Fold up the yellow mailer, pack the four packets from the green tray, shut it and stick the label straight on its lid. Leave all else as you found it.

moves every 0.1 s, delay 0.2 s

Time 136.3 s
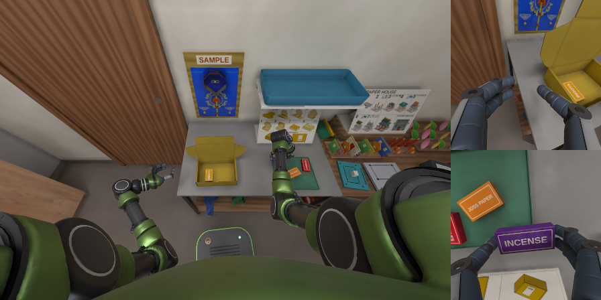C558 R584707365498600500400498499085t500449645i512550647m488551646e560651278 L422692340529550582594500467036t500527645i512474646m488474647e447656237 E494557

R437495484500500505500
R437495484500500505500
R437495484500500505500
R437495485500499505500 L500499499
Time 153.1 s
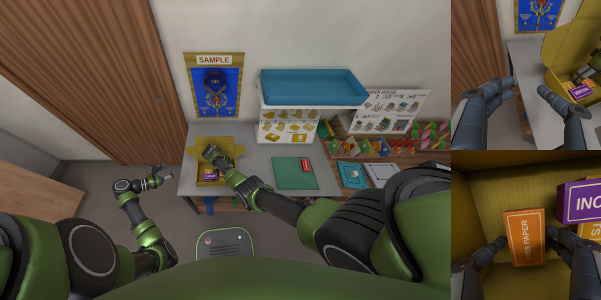C558 R500730356500600500400500496063t500460645i512540647m488540647e528640291 L422692340529550582594500467036t500527645i512474646m488474647e448656237 E494557

R501490499
R501478499501500501500
R501462499505500505500
R504450498508500509500
R512447496509500510500
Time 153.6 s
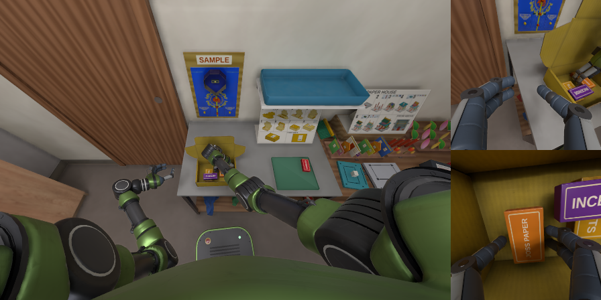C558 R500724356498600502400498496063t500460645i512540647m488540647e531643286 L422692340529550582594499466036t500527645i512474646m488474647e448656237 E494557

R522453494507500509500t500504500i500496500m500496500
R538469493502501505500t500503500i500498500m500498500
R553483493496502501500i500497500m500497500
R562494493493502498500t500503500i500498500m500498500
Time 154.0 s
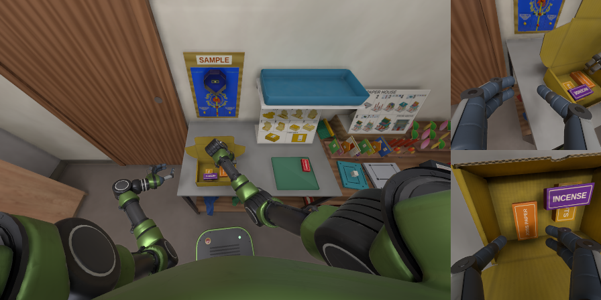C558 R506707356487599510401488496059t500462645i512538647m488538647e541650275 L422692340529550582594500466036t500527645i512474646m488474647e448656237 E494557

R566498494493502497500t500506499i500495499m500495499
R566499496495502496500t500502500i500499500m500499500
R567500498496503496500t500499500m500499500
R566501501497502496500t500497501
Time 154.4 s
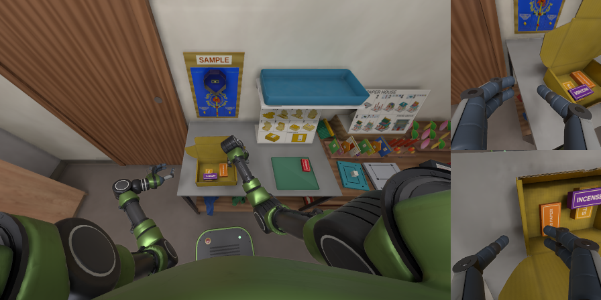C558 R526706354490599503401490499052t500466645i512535646m488535646e549653271 L422692340529550582594500466036t500527645i512474646m488474647e447656237 E494557

R566502503498502497500
R566502506499502497500
R566503507500502496500
R566503507500502496500
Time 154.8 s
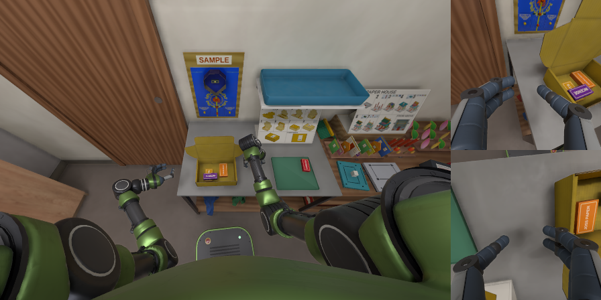C558 R553706355493600500400493502055t500463646i512536647m488535646e554653270 L422692340529550582594500466036t500527645i512474646m488474647e447656237 E494557

R566503507500501496500
R565502507501501496500
R566503507501502496500
R565503507500502496500
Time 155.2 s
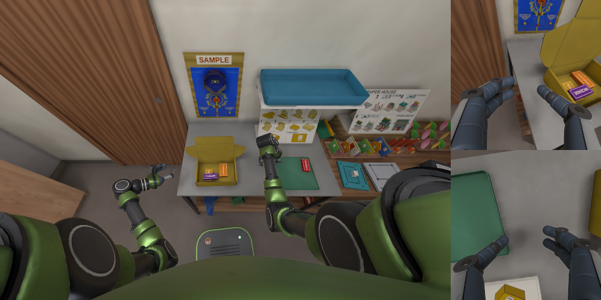C558 R577708358498600499400498504055t500463646i512536647m488535646e558653273 L422692340529550582594500466036t500527645i512474646m488474647e447656237 E494557

R566503507500502496500
R565502507500501496500
R565503507501501496500
R565506507501502497500
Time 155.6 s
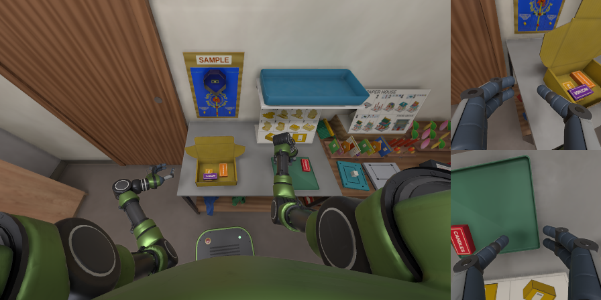C558 R601709361502600499400502506055t500463646i512536647m488535646e564651278 L422692340529550582594500466036t500527645i512474646m488474647e447656237 E494557

R564509507500502497500
R563514507500502498500
R560517507
R551516506501501499500
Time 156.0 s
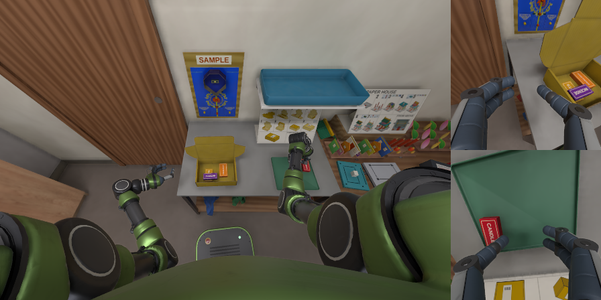C558 R625712364504600499400505508055t500463646i512536647m488535646e573646286 L422692340529550582594500466036t500527645i512474646m488474647e447656237 E494557

R539513504501501499500
R522507502
hold
hold
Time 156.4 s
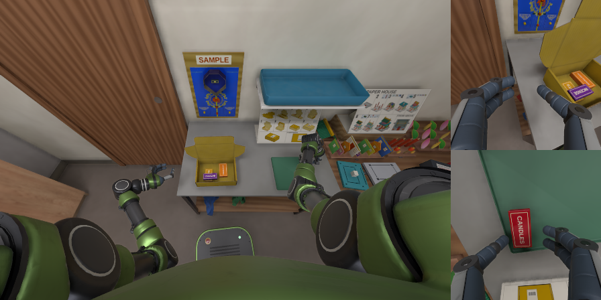C558 R639718366505600499401505509055t500463646i512536647m488535646e581641294 L422692340529550582594500466036t500527645i512474646m488474647e447656237 E494557

hold
R499499499500500500500
hold
hold
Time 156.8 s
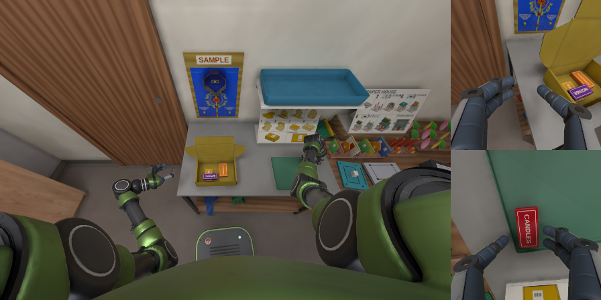C558 R641718366505600500401505510055t500463646i512536647m488535646e581640294 L422692340529550582594500467036t500527645i512474646m488474647e447656237 E494557

hold
R499499499
R498498499 L498500499
hold
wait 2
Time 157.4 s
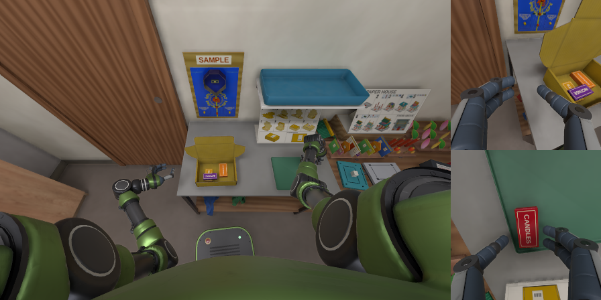C558 R640718366505600499401505510055t500463646i512536647m488535646e581640294 L422692340529550582594500466036t500527645i512474646m488474647e447656237 E494557

R499507500
R499514500
R499522500
R499524500
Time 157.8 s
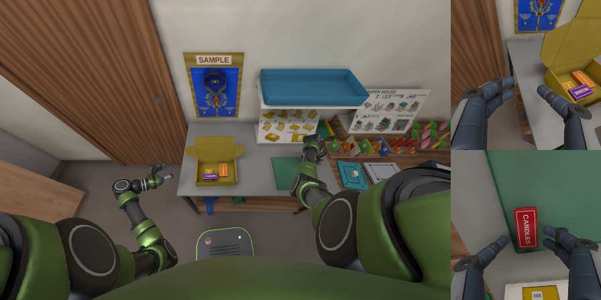C558 R640720366505600499401505509055t500463646i512536647m488535646e582640295 L422692340529550582594500466036t500527645i512474646m488474647e447656237 E494557

R499522499
R499515499
R499508499
hold
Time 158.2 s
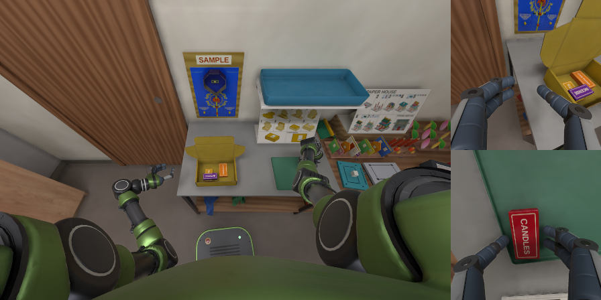C558 R640729366505600499401505510055t500463646i512536647m488535646e583637299 L422692340529550582594500466036t500527645i512474646m488474647e447656237 E494557

hold
Rt500504500i500496500m500496500
Rt500505500i500495500m500495500
Rt500505500i500495500
Rt500505500i500495500m500495500
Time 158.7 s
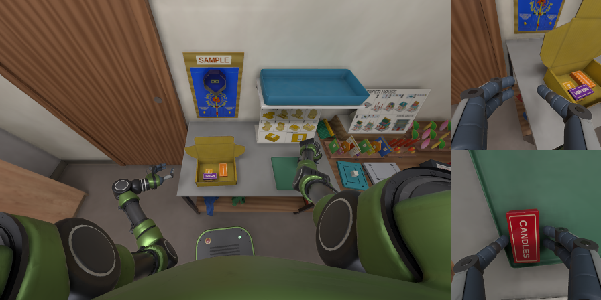C558 R640729367505600499401505510052t500465646i512534647m488534646e584636299 L422692340529550582594500467036t500527645i512474646m488474647e447656237 E494557

Rt500505500i500495500m500495500
Rt500505500i500495500m500495500
Rt500501500i500499500m500499500
Rt500504498i500497499m500498499
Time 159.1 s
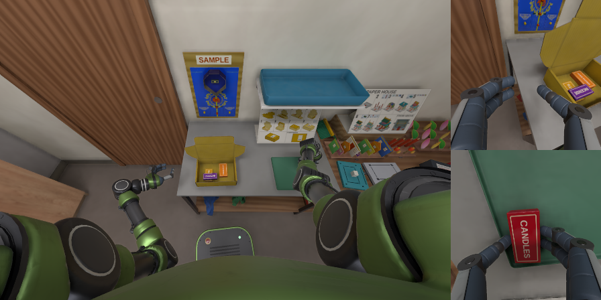C558 R640729367505600499401505510042t500470646i512529647m488529647e584636299 L422692340529550582594500467036t500527645i512474646m488474647e447656237 E494557

Rt500508498i500495499m500495499
Rt500510497i500493498m500494498
R500498499m500493499
R500494499i500493498
R500489499
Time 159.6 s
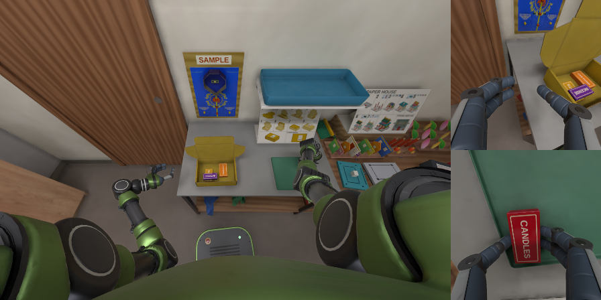C558 R640729367505600499401505510041t500471645i512529647m488529646e584636299 L422692340529550582594500467036t500527645i512474646m488474647e447656237 E494557

R499480499
R499474499
R499475499
R499480499
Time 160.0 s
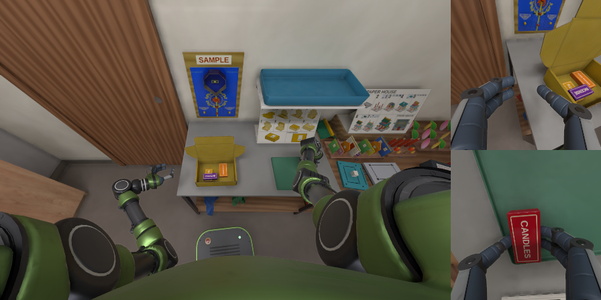C558 R640723366505600499401505510041t500471645i512529646m488529647e582639296 L422692340529550582594500467036t500527645i512474646m488474647e447656237 E494557

R499489499
hold
R500498499
hold
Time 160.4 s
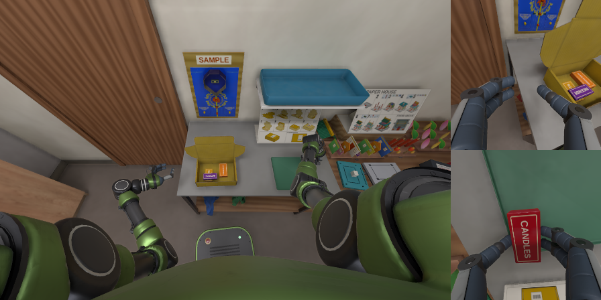C558 R640719367505600499401505509041t500471645i512529646m488529647e581640295 L422692340529550582594500467036t500527645i512474646m488474647e447656237 E494557

hold
R490493498
R478488496
R462481494500499500500
R451477492
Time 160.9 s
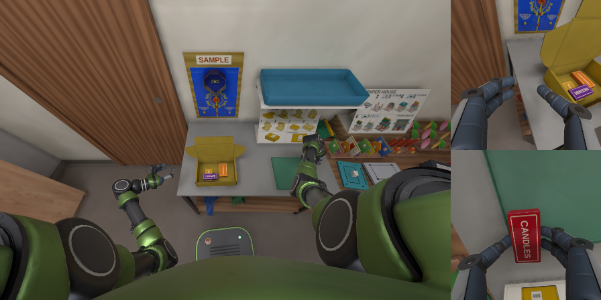C558 R638717366505600500401505510041t500471645i512529646m488529647e579642292 L422692340529550582594500466036t500527645i512474646m488474647e447656237 E494557

R443476492501498500500
R440479491
R438485491501498500500
R438491491502498500500 L500499499
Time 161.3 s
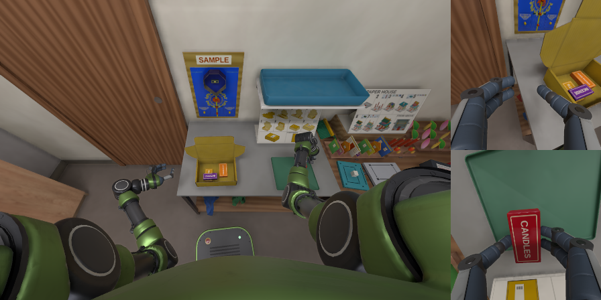C558 R621710364506600500400505508041t500471645i512529646m488529647e569648283 L422692340529550582594500467036t500527645i512474646m488474647e447656237 E494557

R437495491
R437496490503499501500
R436496491503499501500
R436496490503498501500
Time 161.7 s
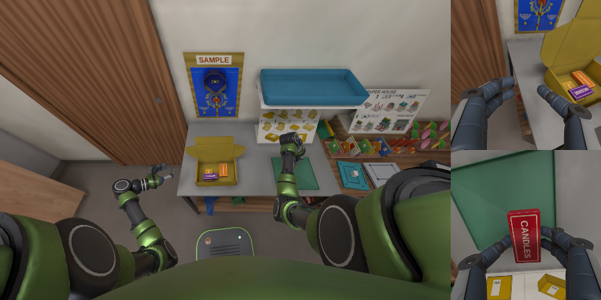C558 R595706361506600503400506506041t500471645i512529646m488529647e561652274 L422692340529550582594500467036t500527645i512474646m488474647e447656237 E494557

R436496491503498500500
R437496491
R437497491502499501500
R437496491503498501500t500508499i500492499m500492498
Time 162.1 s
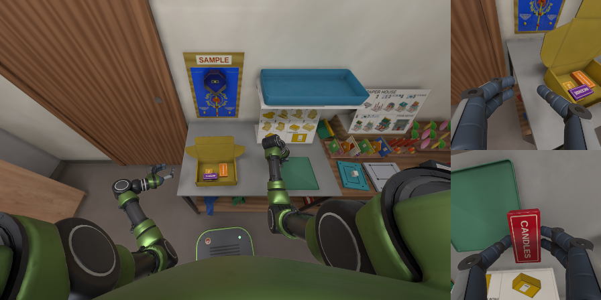C558 R575705358506600507400506504041t500471645i512529646m488529647e556654268 L422692340529550582594500467036t500527645i512474646m488474647e447656237 E494557

R437497491503498501500
R437497491503498501500
R437497493
R437498495502498502500
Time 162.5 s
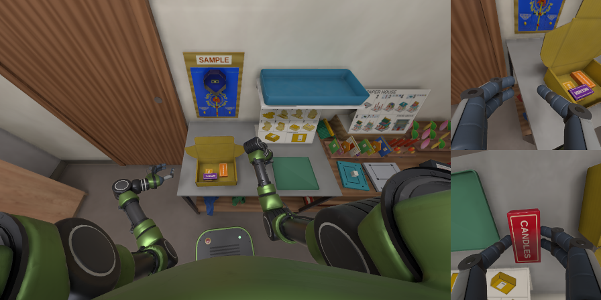C558 R549704354506599511400506502041t500471645i512529647m488529646e552654265 L422692340529550582594500467036t500527645i512474646m488474647e447656237 E494557

R437499498502498504500
R437501500501497505500
R438503503500497507500
R439505506500497507500
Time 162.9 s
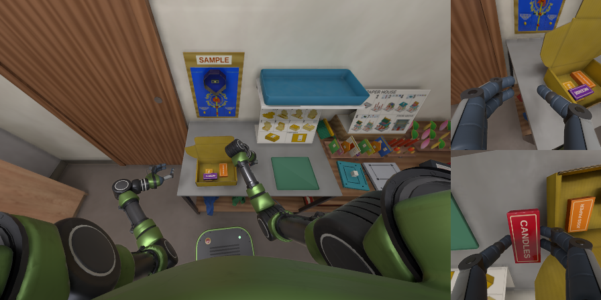C558 R529704353503599514400503500041t500471645i512529647m488528646e547653269 L422692340529550582594500467036t500527645i512474646m488474647e447656237 E494557

R443508507499497507500
R449513507497498504500
R464525505494499499500
R479535504491500493500
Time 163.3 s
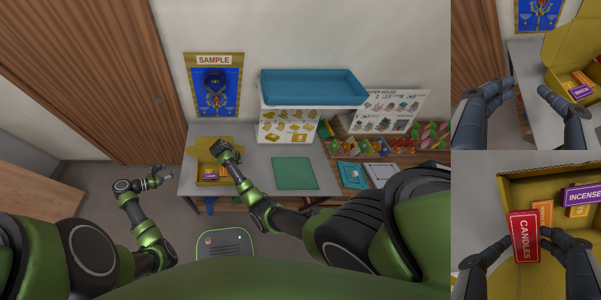C558 R505707355495599512400496496041t500471646i512529647m488528646e538649277 L422692340529550582594500467036t500527645i512474646m488474647e447656237 E494557

R492538501491500492500
R498532500493500493500
R501523499496500496500
R501513499t500506499i500495499m500495499
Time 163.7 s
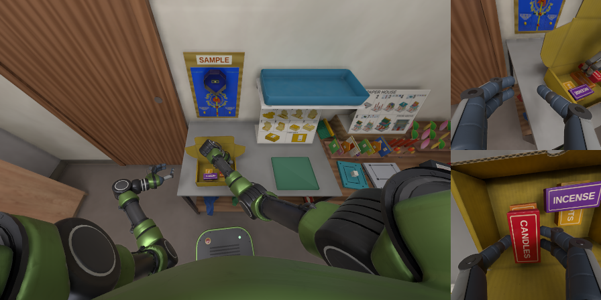C558 R499720356504600502400504497041t500471646i512529647m488528646e529642287 L422692340529550582594500467036t500527645i512474646m488474647e448656237 E494557

R502506498t500502500i500498500m500498500
Rt500499500i500501500m500501500
Rt500498500i500502500m500502500
Rt500497500i500504500m500504500
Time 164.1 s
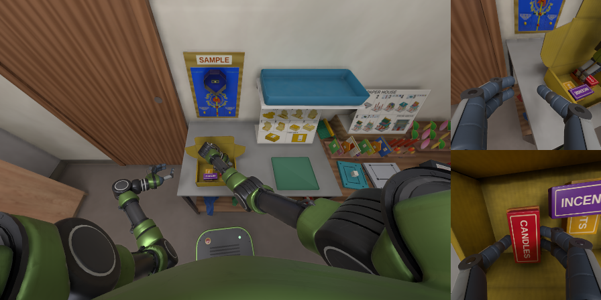C558 R499724356506600500400506496042t500470646i512529647m488529647e527641289 L422692340529550582594500467036t500527645i512474646m488474647e448656237 E494557

Rt500496500i500505500m500505500
Rt500496500m500504500
hold
hold
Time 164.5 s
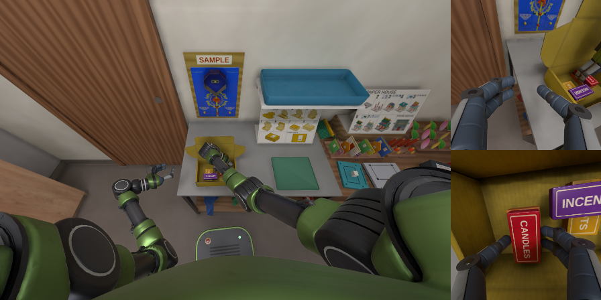C558 R499724356506600500400506496052t500465646i512534647m488534646e527641289 L422692340529550582594500466036t500527645i512474646m488474647e448656237 E494557

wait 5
L502499499
R502499500
hold
hold
hold
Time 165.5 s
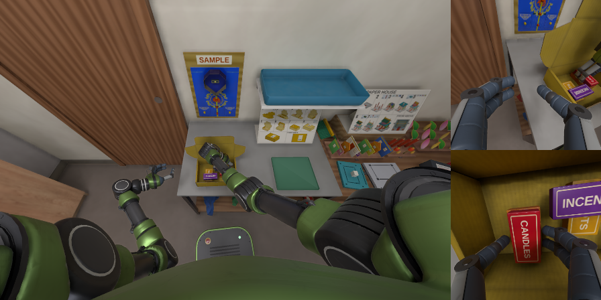C558 R500724356506600500400506496053t500465646i512535647m488534646e527641289 L422692340529550582594500467036t500527645i512474646m488474647e448656237 E494557

R501491499
R501481499501500501500
R501469499504500505500
R502462498507499509500
R507460496508499513500
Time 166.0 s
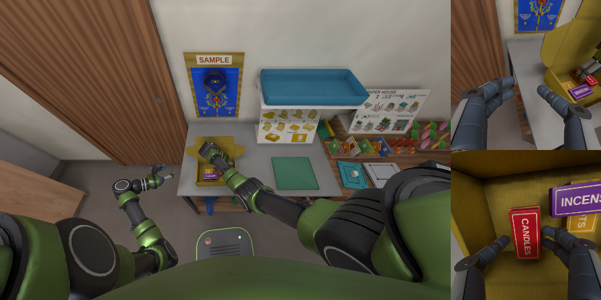C558 R500720356505600501400505496053t500465646i512535647m488534646e530643286 L422692340529550582594499466036t500527645i512474646m488474647e448656237 E494557

R513462494507499516500t500505500i500495500m500496500
R521469493502500519500m500495500
R526475492497499520500t500505500i500495500
R528480493494500521500t500505500i500494500m500495500
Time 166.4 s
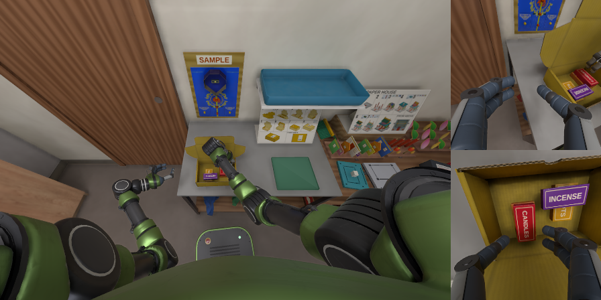C558 R502706355488599510401488495050t500466646i512533647m488533647e540650276 L422692340529550582594500466036t500527645i512474646m488474647e448656237 E494557

R527482493493501520500t500502500i500498500m500499500
R524484494494503519500t500506499i500496499m500496500
R520486494495505518500t500502499i500498499m500499500 L501499499
R515489496496509516500t500505498i500496499m500496499
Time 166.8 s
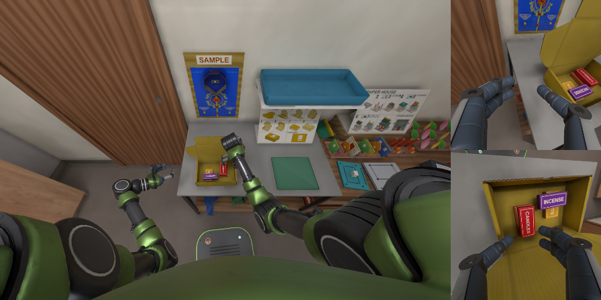C558 R511699353463593503407463497040t500471646i512528647m488529647e548653271 L422692340529550582594500466036t500527645i512474646m488474647e447656237 E494557

R510492498496512515500t500499500i500499500m500499500
R506495501496515514500
R503497502496517513500
R502498502496519512500
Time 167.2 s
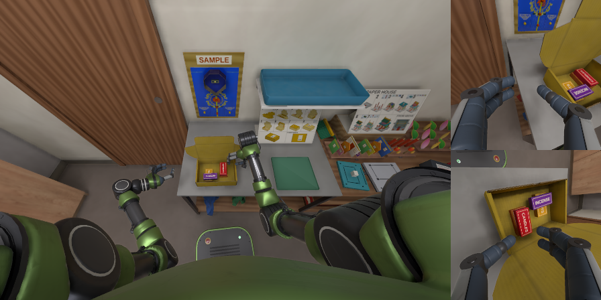C558 R515695352445584504417445510034t500474645i512525646m488526646e552653269 L422692340529550582594500466036t500527645i512474646m488474647e447656237 E494557

R502498502496519512500
R503498502496519512500
R504498502496518511500
R504498502495518511500
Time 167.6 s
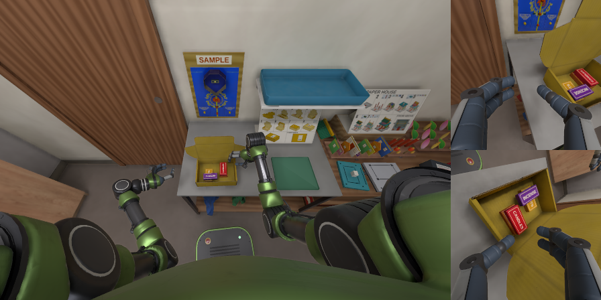C558 R515694353435575514431434531036t500473645i512525646m488526646e554654267 L422692340529550582594500466036t500527645i512474646m488474647e447656237 E494557

R504499502495518511500
R505499502494518511500
R505499501494518511500
R506499501493518512500
